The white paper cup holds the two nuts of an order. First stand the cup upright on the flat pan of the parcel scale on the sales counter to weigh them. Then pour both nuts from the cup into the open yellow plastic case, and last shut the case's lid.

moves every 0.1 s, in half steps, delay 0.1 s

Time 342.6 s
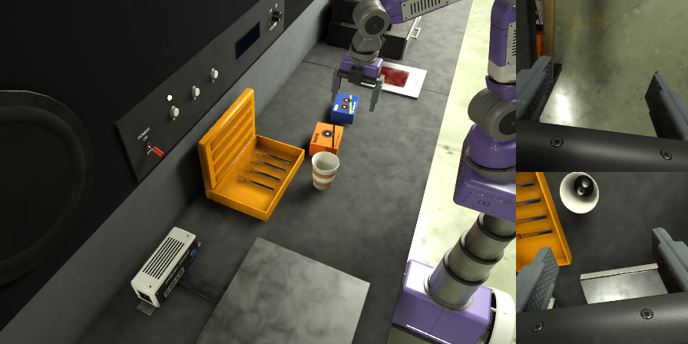C547 R561653455500600500590500456094e633574456 L648651352500600500590500456094e717577376

hold
R504514498507492498500
R510536498518482492500
R513558498529472489500
R513570498535464489500
R513576498539460490500
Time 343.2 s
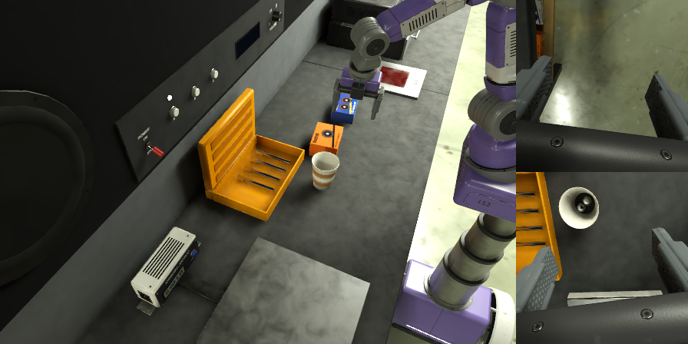C547 R564664455505598520597500475094e628576455 L648651352500600500590500456094e717577377

R511578500544458494500
R510578501542458498500
R507578501543458501500
R504578501543460504500
R501578499543458507500
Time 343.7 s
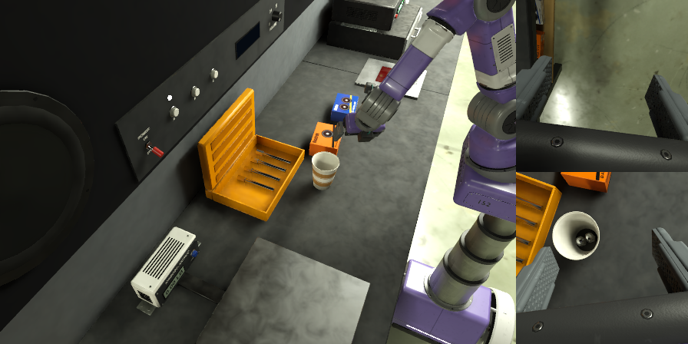C547 R566686455492581558599500514094e612582448 L648651352500600500590500456094e717577377

R499578499542458511500
R497578497540458515500
R496580496540458518500
R494580495538458521500e409624419
R494578495535460524500
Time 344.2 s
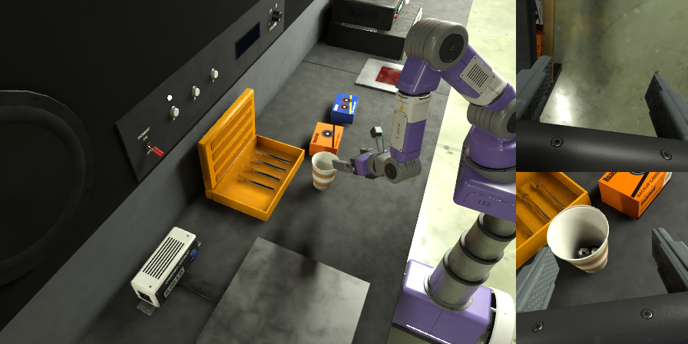C547 R566709454455551573585500552094e587606430 L648651352500600500590500456094e717577377

R494576495531460526500
R495568493526464524500
R497556494522472520500
R497534497515482514500
R499514499506492505500
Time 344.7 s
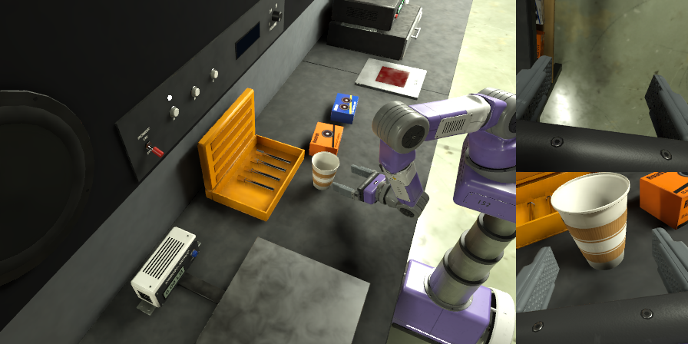C547 R564725452427523565567500575094e579642412 L648651352500600500590500456094e717577377

hold
hold
R497502503
R482512513
R464522527
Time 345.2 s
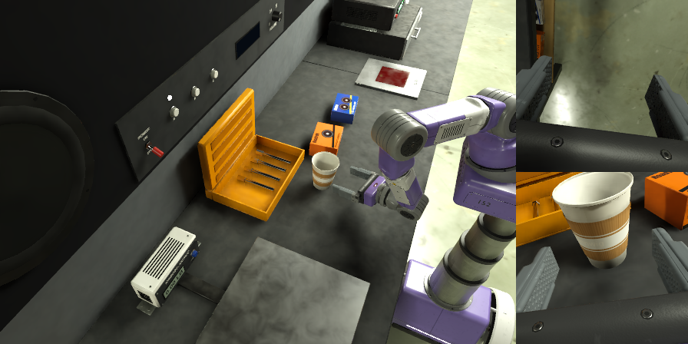C547 R563727454427522564566500575094e578644412 L648651352500600500590500456094e717577377

R453526536e487514532
R449528540
R453524539
R460516534
R469510528
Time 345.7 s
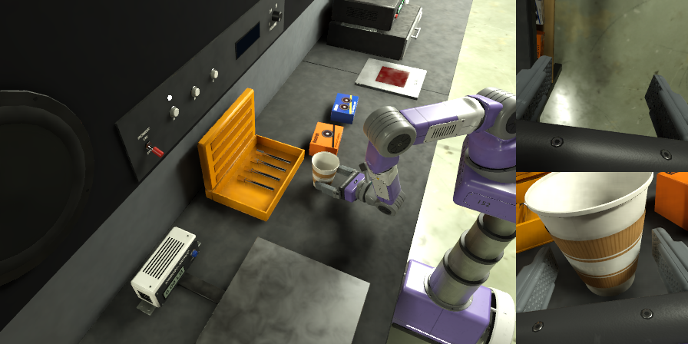C547 R550733464427522565566500575094e575647420 L648651352500600500590500456094e717577377

R475506521
R488504510
R497502503
hold
R500498500500500500475
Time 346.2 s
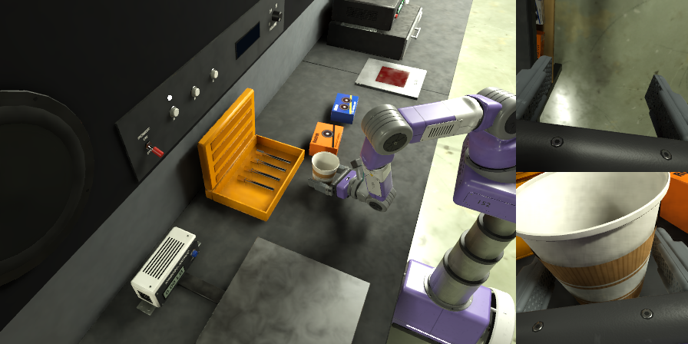C547 R547734467427522564566500575094e575648422 L648651352500600500590500456094e717577377

hold
hold
hold
hold
hold
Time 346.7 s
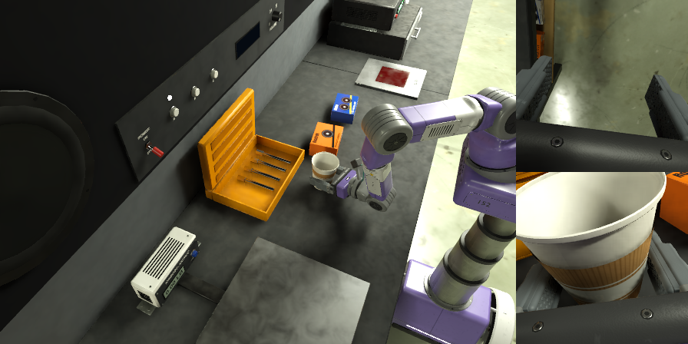C547 R547734467427522565566500575075e575648422 L648651352500600500590500456094e717577377

hold
hold
hold
hold
R500472497
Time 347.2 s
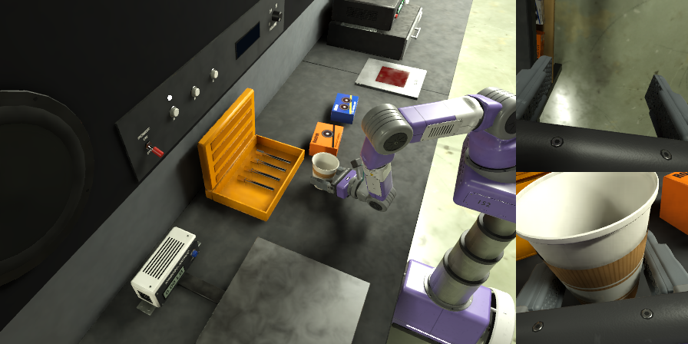C547 R547734467427522565566500575071e575648422 L648651352500600500590500456094e717577377

R498440493499498501500
R495418476499494501500e513418501
R492416449500488500500e521414492
R487440420500480500500e523438478
R481472396500472500500e520470467
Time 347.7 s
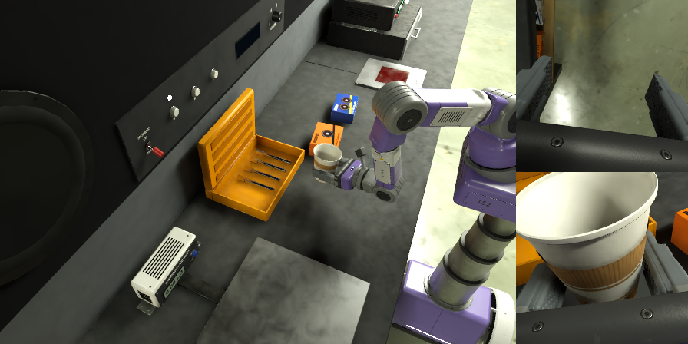C547 R545715456421523557558500581070e579628419 L648651353500600500590500456094e717577377

R480490383501470501500
R479498381501470501500
R481502379500470500500
R481500379500468500500
R482502380500468500500
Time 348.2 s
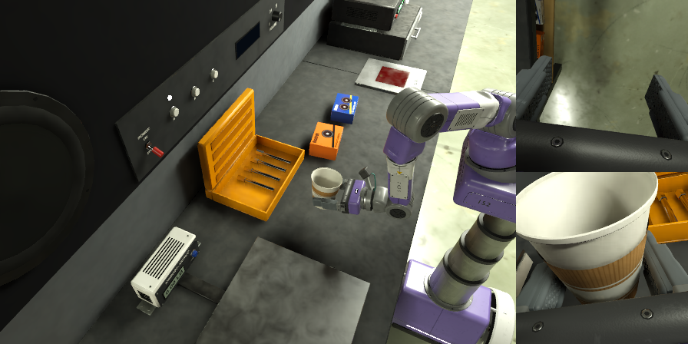C547 R539714423408523532532500595070e585627407 L648651352500600500590500456094e717577377

R482502380500468500500e516504471
R482500380500470500500
R484500382500470500500
R485502380500468500500
R485502380500468500500
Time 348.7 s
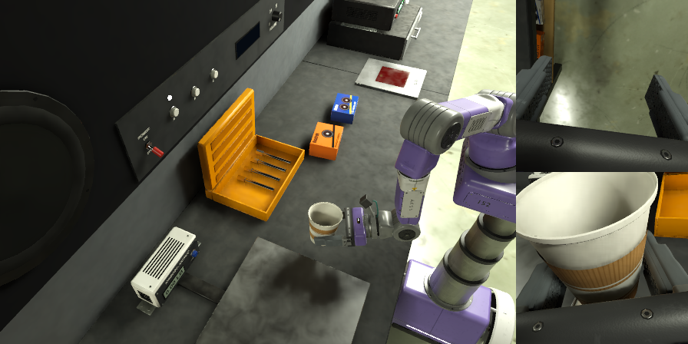C547 R534715389403523504504500600070e590628398 L648651352500600500590500456094e717577377

R485500380500468500500e513510477
R485500380500468500500e510512480
R487502382499470499500e509514481
R488506389499472499500
R491522415500476500500
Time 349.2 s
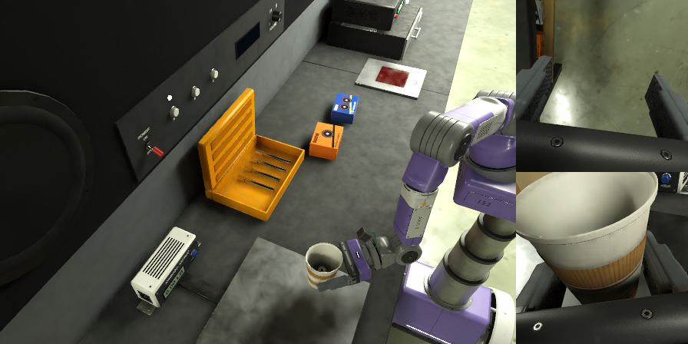C547 R530716357406522476475500597070e593631392 L648651352500600500590500456094e717576377

R493538445500484500500
R496540475500492500500
R498532493
R500518500
hold
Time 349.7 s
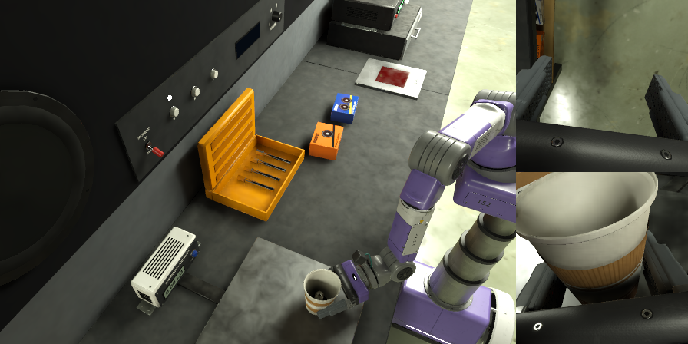C547 R529724349408522469468500595071e593640389 L648651352500600500590500456094e717576376

hold
hold
R501502501501500499524
hold
hold
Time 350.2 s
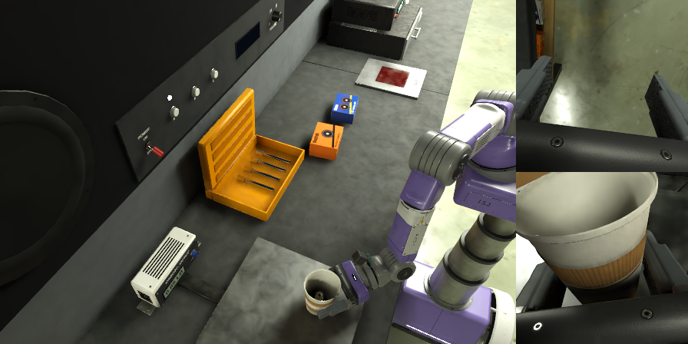C547 R529724349408522469468499595070e593640389 L648651352500600500590500456094e717576376

hold
hold
hold
R507496504
R523490508
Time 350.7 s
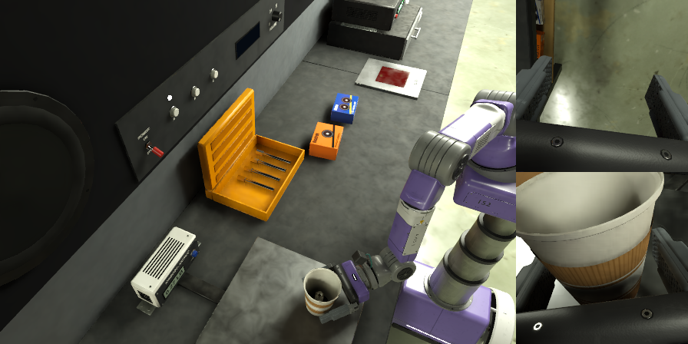C547 R530724349408523469468499595094e593639389 L648651352500600500590500456094e717576376

R537486513
R546484515
R545484517
R537484513
R526490507
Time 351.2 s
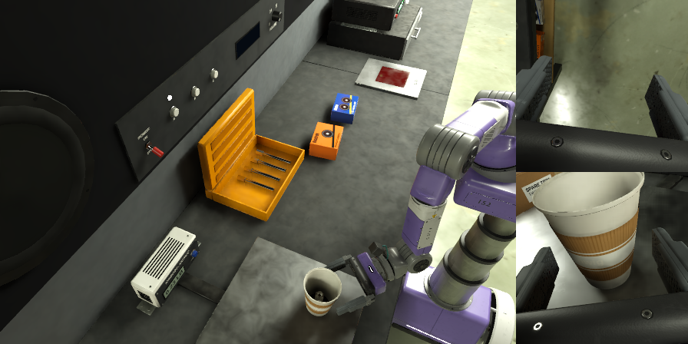C547 R541720353408523469468499595094e596633388 L648651352500600500590500456094e717576376

R510496504
hold
hold
hold
hold
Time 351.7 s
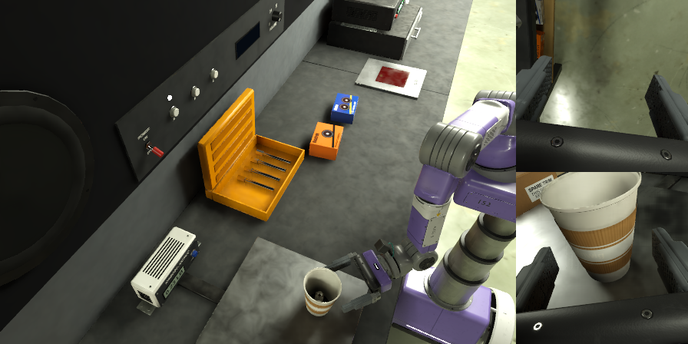C547 R543719353408523469468499595094e596633388 L648651352500600500590500456094e717576376

hold
hold
hold
R480508492
R458514486e486520509
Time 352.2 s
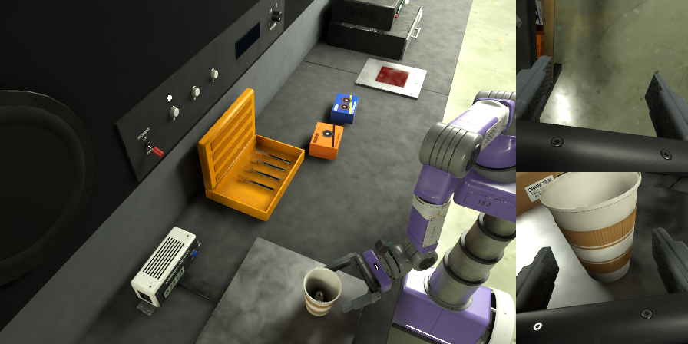C547 R542719353408523469468499595094e596633388 L648651352500600500590500456094e717576376

R451516485
R454516485
R464514486
R474510490
R487506496
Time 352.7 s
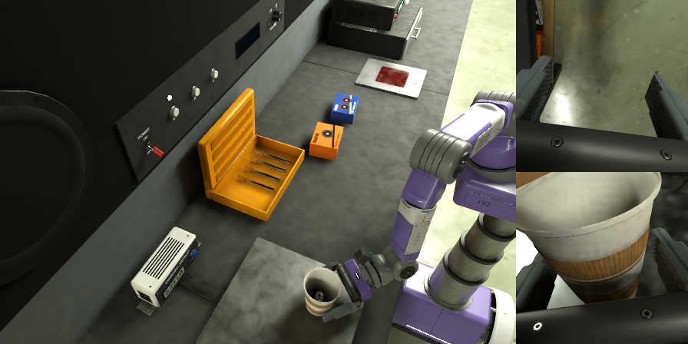C547 R530724349408523469468499595094e593639389 L648651352500600500590500456094e717577377

hold
hold
R500498500499500501473
hold
hold
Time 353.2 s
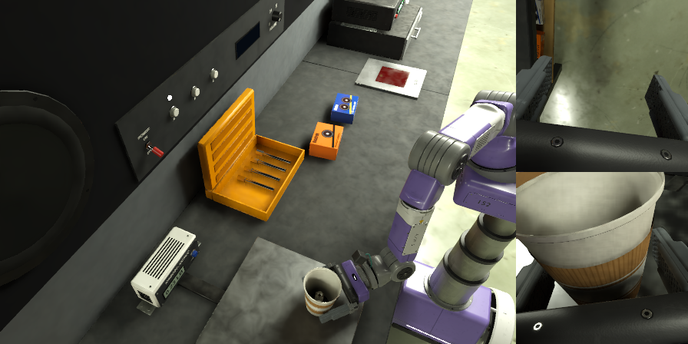C547 R529724349408522469468500595091e593640389 L648651352500600500590500456094e717577377

hold
hold
hold
hold
hold
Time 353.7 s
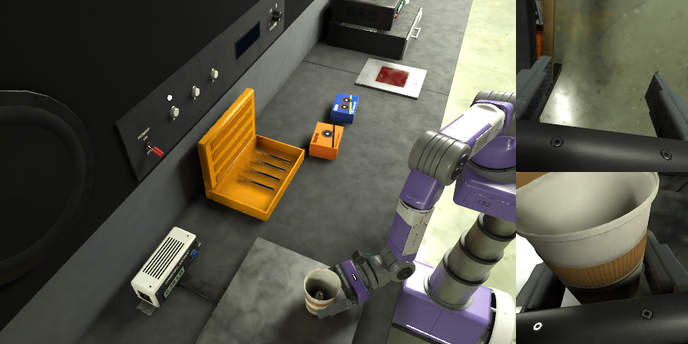C547 R529724349408522469468500595071e593640389 L648651352500600500590500456094e717577377

hold
hold
R499474504504502498500
R495450517508506500497
R484450547514512499500
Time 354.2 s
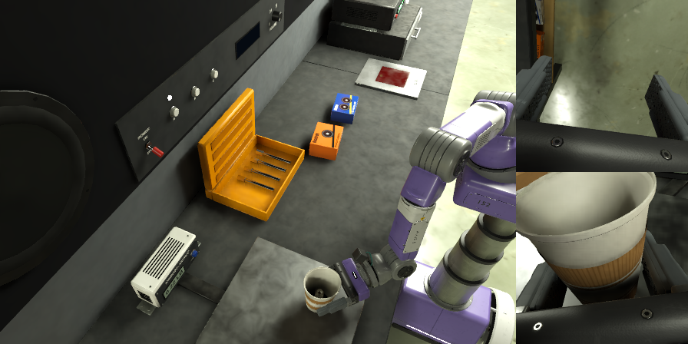C547 R529718351407523471470497595069e594634390 L648651352500600500590500456094e717577377

R475464577520516499500
R467480595521516501500
R463496602521516501500
R463502605521518501497
R466500605520518499500e480494531
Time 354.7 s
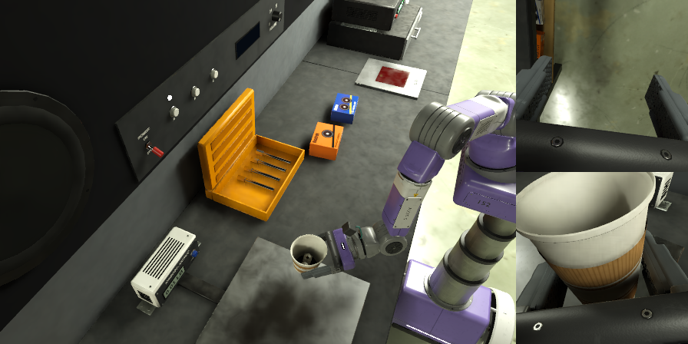C547 R520714376404527491485478596068e591626397 L648651352500600500590500456094e717577377

R466498605520516499500
R466500605521516501500
R466500605521516501500
R465498603521518501497
R468498603520518502500
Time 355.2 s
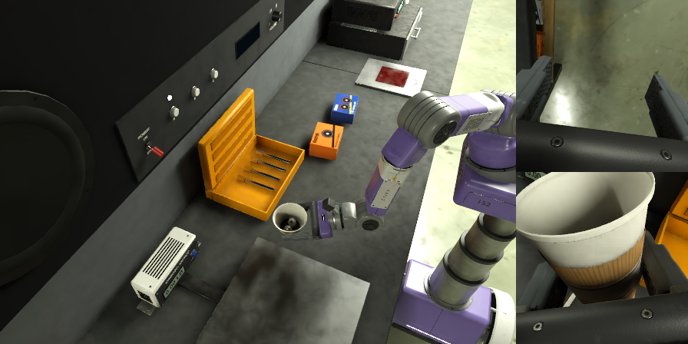C547 R511714405404527512500459591068e586626404 L648651352500600500590500456094e717577376

R468500603520516499500
R466500605520516499500
R468498603521516501500
R468498603521516501500
R468496603521516501500
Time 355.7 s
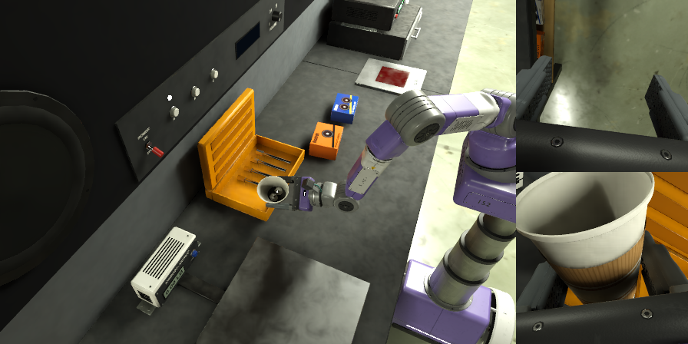C547 R502714434408523531513442580067e582630410 L648651352500600500590500456094e717577377

R470498600520516499500e480524531
R471498593518516501500
R475498580516514501500
R483498560511510500500
R491498533
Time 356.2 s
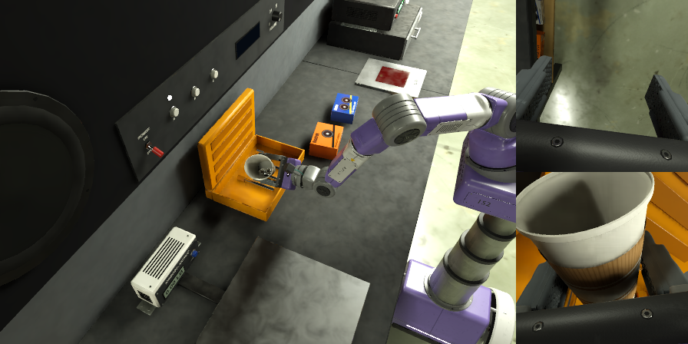C547 R494713458413516547523430568067e577637417 L648651352500600500590500456094e717576376

R498498509503502500500
hold
R501500499500500500497
hold
R500500500503500500500
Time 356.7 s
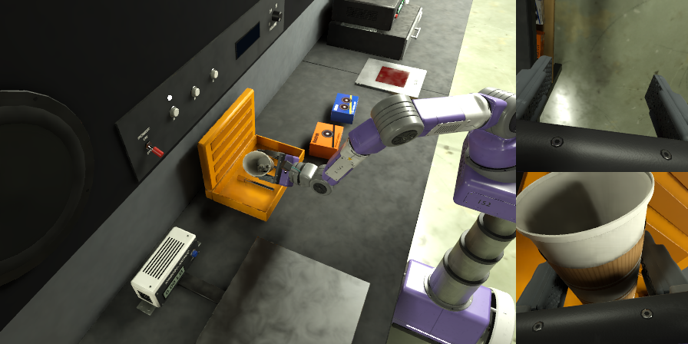C547 R494713459413516547523429567067e577637417 L648651352500600500590500456094e717576376

R500500500520500494500
R501500499540500486500
R500500497552500482500
R500500497556500481500
R500500500556500481500
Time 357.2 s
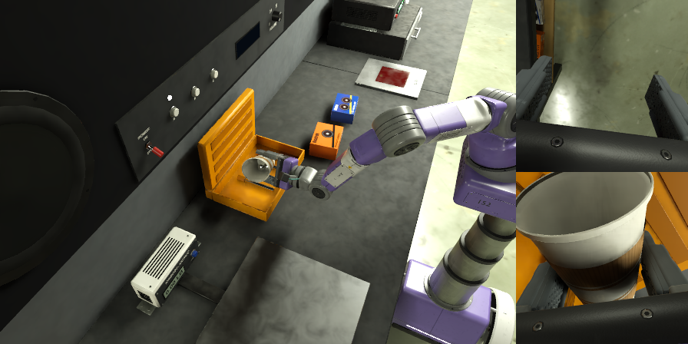C547 R494713459415509552513408536067e579644411 L648651352500600500590500456094e717576376

R500498500554500482500e506532481
R501498499550500484500
R501498499543500485500
R500496500539500487500
R500496500536500487500
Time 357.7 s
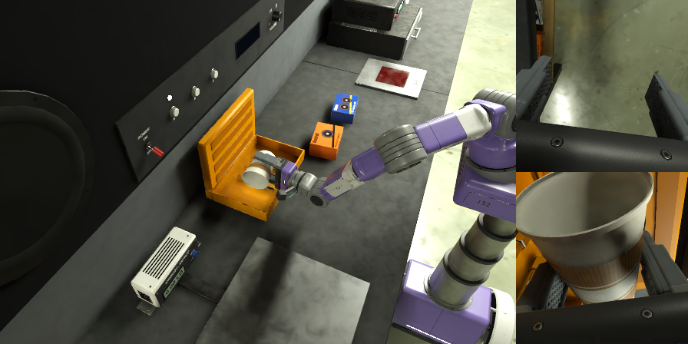C547 R494713459416498554497400491067e580652407 L648651352500600500590500456094e717577377

R500498500535500489500
R500498500535500489500
R501498499535500489500
R500498497535500489500
R499498499536500487500
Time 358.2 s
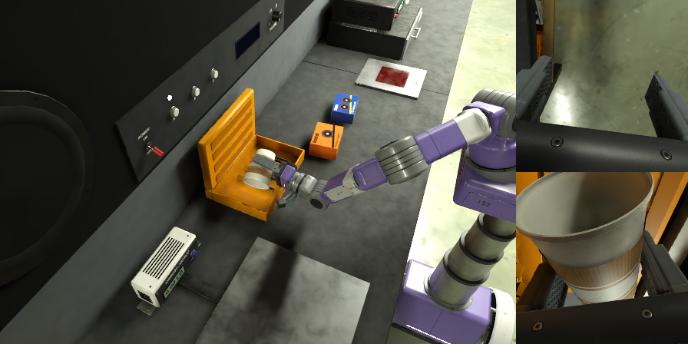C547 R494712459415490551486410459067e582658404 L648651352500600500590500456094e717577377

R500498500535500486500
R501498499532500489500e501510501
R501498499531500490500
R500500500518500495500
R500502500
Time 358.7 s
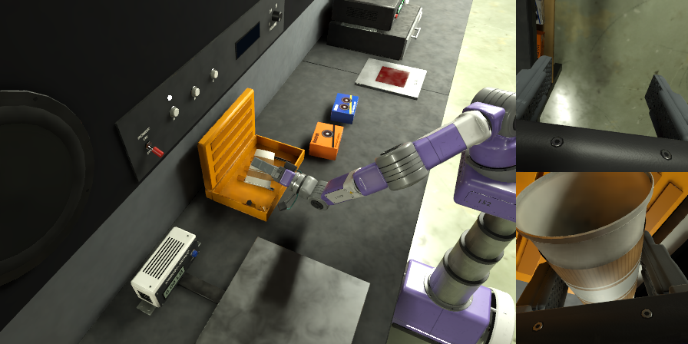C547 R494712459414484548478427436067e583662404 L648651352500600500590500456094e717576376

hold
R500498500500500500500
R500500500
hold
hold
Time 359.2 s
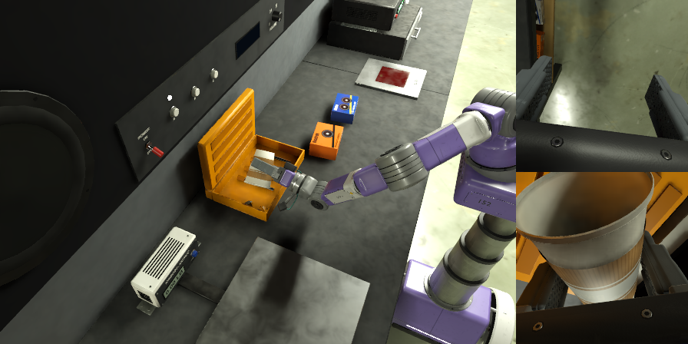C547 R494712459414484548478427436067e583662404 L648651352500600500590500456094e717576376

hold
R505498486480496498500
R510496471457494499500
R511494461445492501500
R512496457439492501500
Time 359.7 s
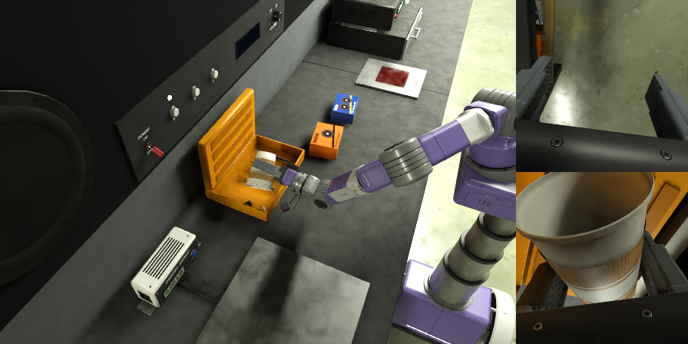C547 R496711453412497546480412457067e583652401 L648651352500600500590500456094e717576376

R514496453436492498500
R515494451433490499500
R518494445435490500500e502420524
R519496436435490500500
R523500418435490500500
